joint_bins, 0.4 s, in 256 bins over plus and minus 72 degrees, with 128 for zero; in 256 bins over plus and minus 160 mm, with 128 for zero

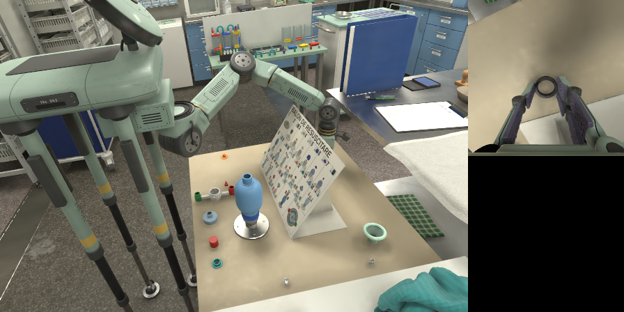R joints -44 115 119 92 63 63 -14, 776 55 21, 0 0 -100, -34 -94 0, 40. Torso joints 602. Base. Camera 310 -863 767, 8 82 -57, 98 -17 -10

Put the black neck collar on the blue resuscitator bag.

123 125 114 129 134 140 141 75 128 128 128 128
